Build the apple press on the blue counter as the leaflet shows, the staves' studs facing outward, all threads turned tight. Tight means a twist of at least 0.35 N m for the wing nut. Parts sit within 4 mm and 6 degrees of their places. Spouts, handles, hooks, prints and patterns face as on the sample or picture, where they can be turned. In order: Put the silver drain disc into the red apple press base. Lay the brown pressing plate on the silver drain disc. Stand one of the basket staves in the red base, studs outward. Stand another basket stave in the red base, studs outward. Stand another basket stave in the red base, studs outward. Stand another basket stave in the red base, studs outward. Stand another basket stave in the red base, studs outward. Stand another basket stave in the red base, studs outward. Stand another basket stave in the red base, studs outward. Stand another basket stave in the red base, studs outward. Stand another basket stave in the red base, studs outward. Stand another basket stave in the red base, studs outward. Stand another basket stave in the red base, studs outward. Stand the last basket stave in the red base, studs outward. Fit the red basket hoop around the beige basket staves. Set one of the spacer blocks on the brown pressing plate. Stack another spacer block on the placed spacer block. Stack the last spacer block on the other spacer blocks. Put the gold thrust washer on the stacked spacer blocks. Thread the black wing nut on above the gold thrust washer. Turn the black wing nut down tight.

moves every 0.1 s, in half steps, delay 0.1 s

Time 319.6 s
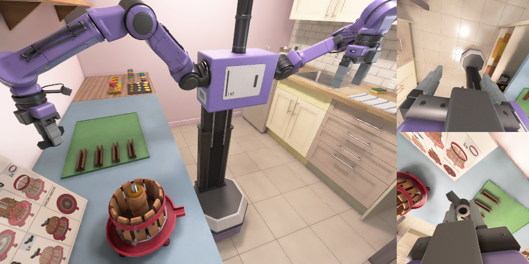C534 R388588364500600500408500539031e457504402 L637553408500600500406500466094e671521482

hold
hold
hold
R525498488
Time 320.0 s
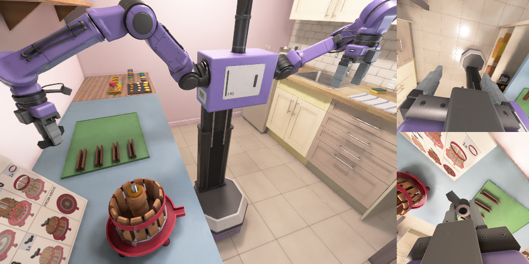C534 R388587365500600500408500539031e457504402 L636553409500600500406500466094e671521482

R552498478
R586498461
R610498451
R624498444
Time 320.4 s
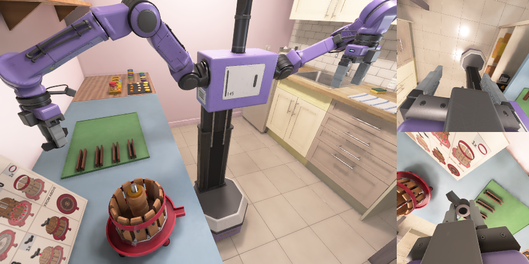C534 R396588360500600500408500539031e465501401 L636553409500600500406500466094e671521482

R628498442
R626498443
R625498441
R625498441e578494488
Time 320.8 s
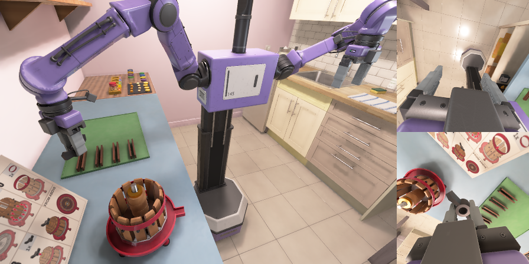C534 R417588351499600500408499539031e478498399 L636553409500600500406500466094e671521482

R627498440500502500500
R628498442
R628500442
R626506443
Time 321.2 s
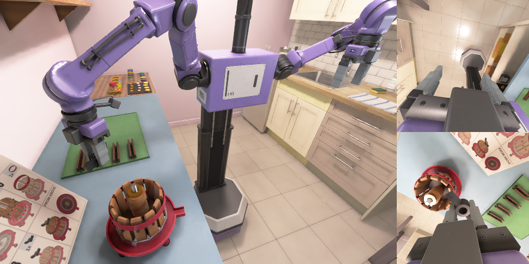C534 R435588342499600500408499540031e488497397 L636553409500600500406500466094e671521482

R618514445
R589530459
R556542473
R524536489
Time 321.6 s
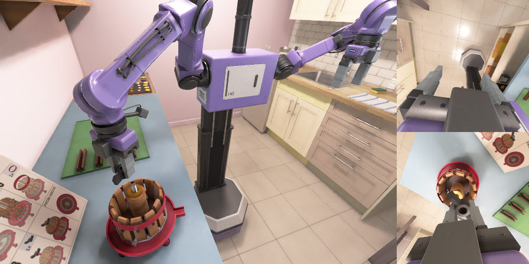C534 R455590333499600500408499540031e498499396 L637553409500600500406500466094e671521482

hold
hold
R499498503
hold
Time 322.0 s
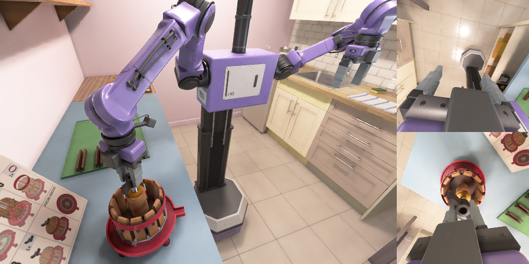C534 R458595331500600500408500540031e499501394 L636553409500600500406500466094e671521482

hold
hold
hold
R496500500
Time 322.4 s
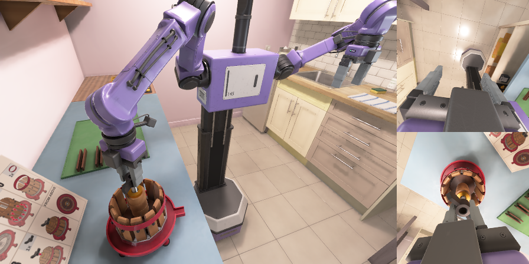C534 R458594331499600500408499540031e499501394 L637553409500600500406500466094e671521482

R496500500
hold
hold
hold
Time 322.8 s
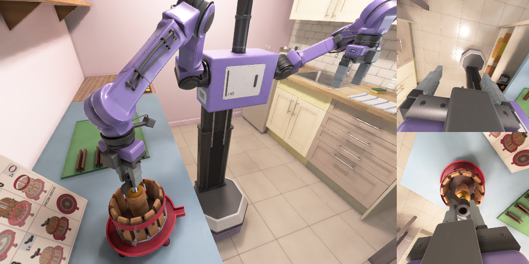C534 R458595331499600500408500540031e499501394 L636553409500600500406500466094e671521482

R501504502
R502510503501502497500
R502516503e502508492
R501518502
R500518500
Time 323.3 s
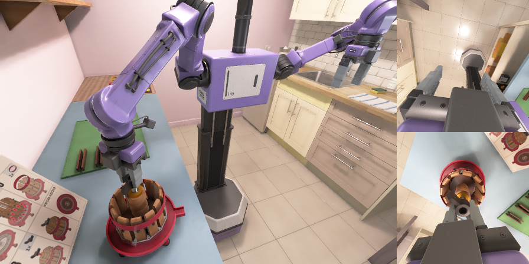C534 R458597332501600500409500541031e499502393 L636553409500600500406500466094e671521482

R500516500498506501500
R498510501498544501500
R500508500500588500500
R500510500500622500500
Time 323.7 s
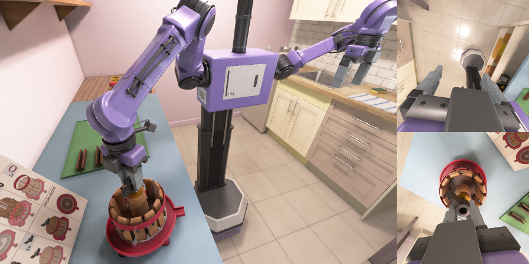C534 R458598332501600500414500551031e500503391 L637553409500600500406500466094e671521482

R500510500500636500500e538524486
R500510500500640500500e538524486
R498510501500642500500e538526486
R498510501500642500500
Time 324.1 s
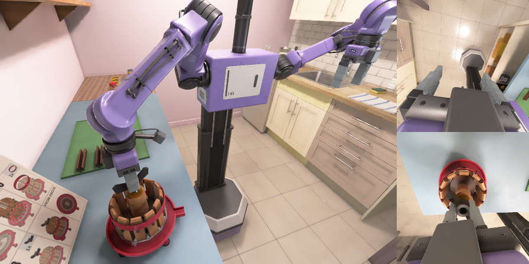C534 R458598332501600500463500593031e504506390 L637553409500600500406500466094e671521482

R498510501500634500500
R498510501500596500500
R498510501501554502500
hold
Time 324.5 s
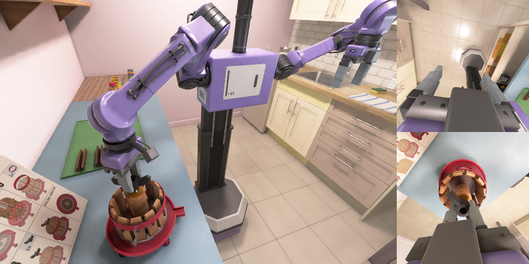C534 R458598332501600499540500592031e509509388 L637553409500600500406500466094e671521482

hold
hold
hold
R500510500500500500515
hold
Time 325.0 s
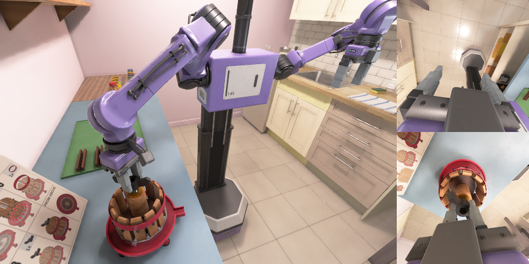C534 R458599332500600499544500590031e509509388 L637553409500600500406500466094e671521482

hold
hold
R500486500
R498462501
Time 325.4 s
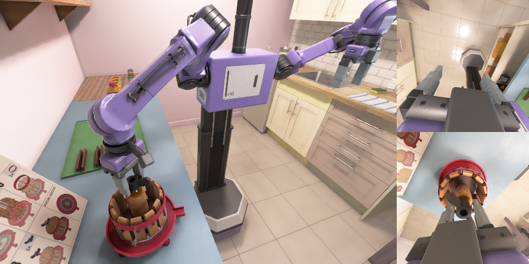C534 R458600331501600500544500590046e509509388 L636553409500600500406500466094e671521482

R497442499
R497436499e504480519
R501446490500492500460
R505466472500478500460
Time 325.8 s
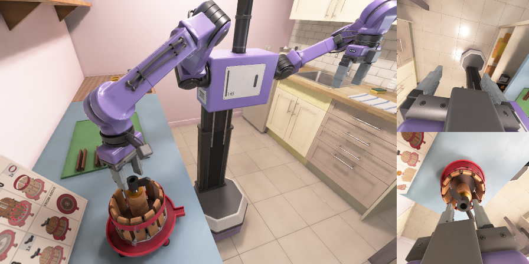C534 R458591331500600499544500590046e509506391 L636553409500600500406500466094e671521482

R502484455500466500460
R491498443500458500487
R478510448500456500500
R468524463500454500500
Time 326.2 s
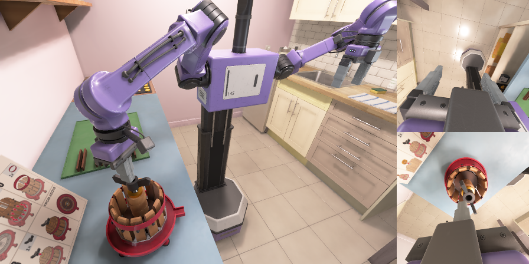C534 R458588326500600499529500596000e506507389 L637553409500600500406500466094e671521482

R463534487500454500500
R461538508500454500500
R460530539500454500500e483496503
R462518574500456500500e496476521
